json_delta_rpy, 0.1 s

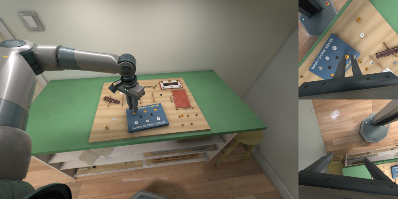R 347 -493 318, 0 0 -100, 0 100 0, 128. L 527 192 59, 0 0 -100, 34 94 0, 20. Base. Head 12 44. Camera 134 16 544, 70 16 -70, 22 -98 0

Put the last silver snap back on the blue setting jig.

{"left": {"position": {"x": 12.3, "y": 16.1, "z": 1.5}, "rotation": {"roll": 0.0, "pitch": 0.0, "yaw": -0.5}}}
